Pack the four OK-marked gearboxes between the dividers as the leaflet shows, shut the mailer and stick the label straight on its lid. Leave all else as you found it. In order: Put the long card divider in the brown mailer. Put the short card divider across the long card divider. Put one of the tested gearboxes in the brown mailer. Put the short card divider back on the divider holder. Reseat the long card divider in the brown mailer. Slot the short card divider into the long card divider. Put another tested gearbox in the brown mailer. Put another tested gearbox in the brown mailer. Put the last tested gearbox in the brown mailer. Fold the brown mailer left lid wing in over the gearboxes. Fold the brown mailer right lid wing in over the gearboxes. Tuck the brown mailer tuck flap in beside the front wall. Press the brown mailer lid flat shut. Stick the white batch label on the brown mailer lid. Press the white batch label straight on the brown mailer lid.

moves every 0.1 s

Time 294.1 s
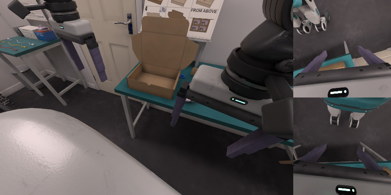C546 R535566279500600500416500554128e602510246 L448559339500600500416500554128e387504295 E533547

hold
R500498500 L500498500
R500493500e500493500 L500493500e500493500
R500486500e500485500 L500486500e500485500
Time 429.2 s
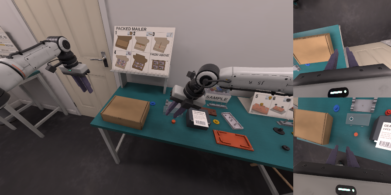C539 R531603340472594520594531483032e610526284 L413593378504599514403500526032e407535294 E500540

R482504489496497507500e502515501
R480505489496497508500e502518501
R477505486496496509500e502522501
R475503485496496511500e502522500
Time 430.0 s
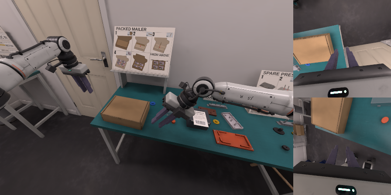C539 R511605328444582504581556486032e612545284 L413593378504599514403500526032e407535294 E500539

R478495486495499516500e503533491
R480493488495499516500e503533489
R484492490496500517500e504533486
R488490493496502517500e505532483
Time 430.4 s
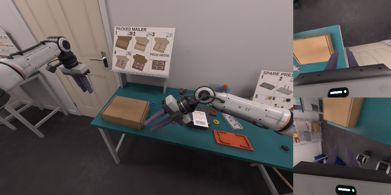C539 R503602323425567498566573483032e613559279 L413593378504599514403500526032e407535294 E500539

R492490495496503517500e504532481
R496490498496504517500e504532478
R502491501497506516500e504531475
R507491504497508515500e505528472
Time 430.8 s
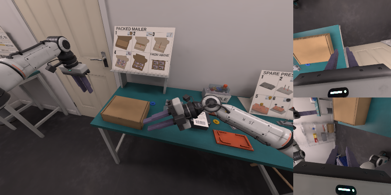C539 R501598322411546500545586475032e615573270 L413593378504599514403500526032e407535294 E500539

R512492506497509515500e504526471
R517495507498509514500e504524469
R522498509499510512500e504521467
R526500510499511510500e504518466
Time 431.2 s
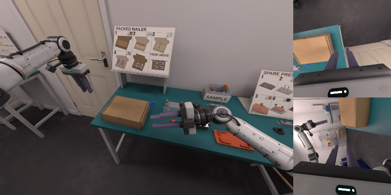C539 R508596325405527512522592467032e617583256 L413593378504599514403500526032e407535294 E500539

R530502509499512509500e505515465
R534504509499513508500e505512465
R536506508499513507500e505509465
R538508506500513505500e504506466
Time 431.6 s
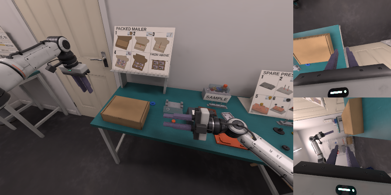C539 R523597329406516530504593463032e620588241 L413593378504599514403500526032e407535294 E500539

R540509505500512503500e504503466
R540509504500512502500e503501468
R540510502500512501500
R539510500500511500500
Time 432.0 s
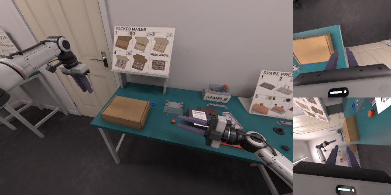C539 R541601330413513547494593463032e622588227 L413593378504599514403500526032e407535294 E500539

R539509499500510499500
R537508498500510499500
R535507496500509498500
R532507496501508498500
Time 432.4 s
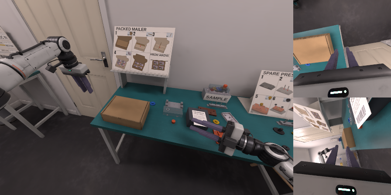C539 R558605329421515560491593465032e623585216 L413593378504599514403500526032e407535294 E500539

R529506496501507497500
R526505496500507497500
R523504496500506498500e503491486
R520503496500505498500
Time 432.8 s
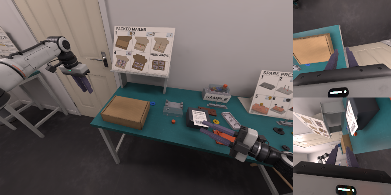C539 R569607327428517567491594466032e624582208 L413593378504599514403500526032e407535294 E500539

R518502497500504498500
R514502497500503498500
R510502498
R506501499500501499500
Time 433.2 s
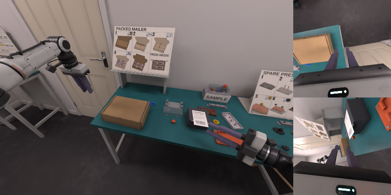C539 R576608326432519571492594467032e624581205 L413593378504599514403500526032e407535294 E500539

R503500499
hold
R500500500
hold
hold
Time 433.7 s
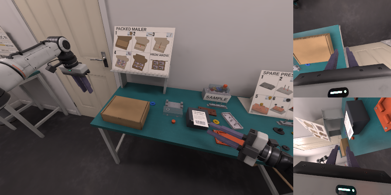C539 R577608326432520571492594467032e624580204 L413593378504599514403500526032e407535294 E500539

R500510502
R501520504
R502524506
R502524506
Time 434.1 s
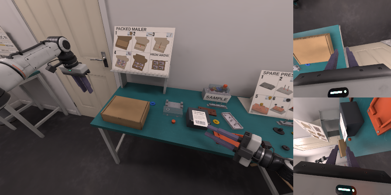C539 R577616328432519571492594467032e622584207 L413593378504599514403500526032e407535294 E500539

R503518510
R504511514
R504505517
R504502517
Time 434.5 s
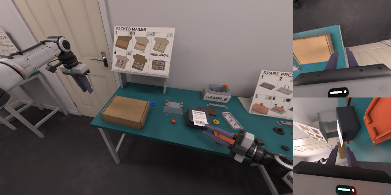C539 R579621334432519571492594467032e620589213 L413593378504599514403500526032e407535294 E500539

R504501516
R504500514500500500490
R502499508
R501499503500501499479
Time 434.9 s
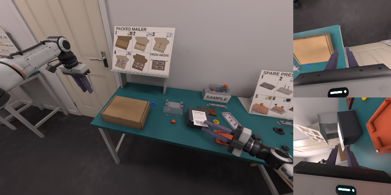C539 R580620339432519571492594467031e620589218 L413593378504599514403500526032e407535294 E500539

R500499500
R500498500500500500479
R500498500
R500502499
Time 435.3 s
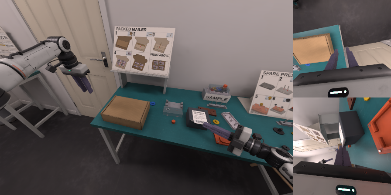C539 R580619339432519571492594468000e621589218 L413593378504599514403500526032e407535294 E500539

hold
hold
hold
R500492498
R499481497
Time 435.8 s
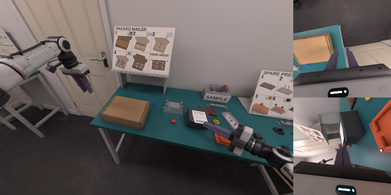C539 R580617339432519571492594467000e621588218 L413593378504599514403500526032e407535294 E500539

R500469495
R498462496
R490463498
R481468501
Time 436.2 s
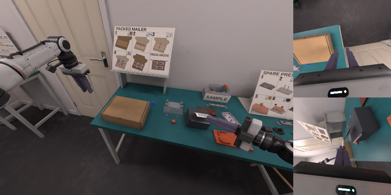C539 R577602338433520571492594467000e628579215 L413593378504599514403500526032e407535294 E500539

R469480506
R459493510
R452499513500501500500
R450501513
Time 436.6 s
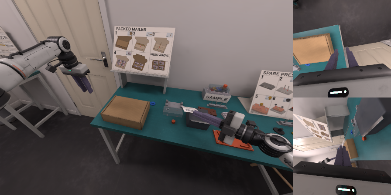C539 R558598342433520571492594467000e631575223 L413593378504599514403500526032e407535294 E500539

R459501510
R469501508
R472500507
R473500507
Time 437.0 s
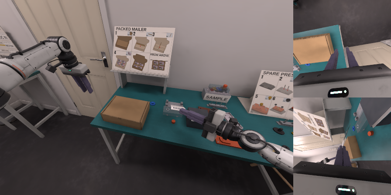C539 R544598346433520572492594467000e631572235 L413593378504599514403500526032e407535294 E500539

R476500506500500500500
R479500505
R480501504
R480502505
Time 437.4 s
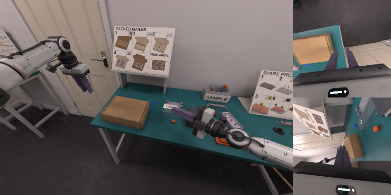C539 R534598348433519572492594467000e631565248 L413593378504599514403500526032e407535294 E500539

R478502505499501500500
R467501508
R454501511
R448502513
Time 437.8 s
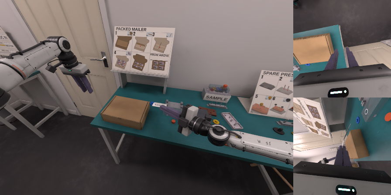C539 R518599352434519572491594467000e625563263 L413593378504599514403500526032e407535294 E500539

R447502513
R447501513
R448501513500501500500
R448501513e455504535
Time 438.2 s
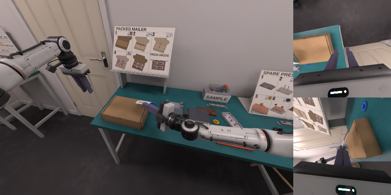C539 R495599358434519573491594467000e609566280 L413593378504599514403500526032e407535294 E500539

R447501513
R448500513500501500500
R451501512
R461500510
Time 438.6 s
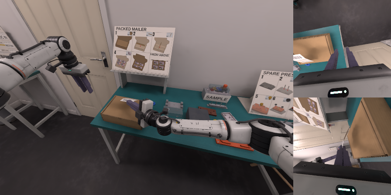C539 R472600363435519573491594467000e588568291 L413593378504599514403500526032e407535294 E500539

R474500507
R487500503
Re495496503
hold
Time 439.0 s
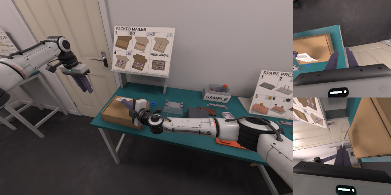C539 R467600365435519574491594467000e581569294 L413593378504599514403500526032e407535294 E500539

hold
R501509500
R502517501
R501519500
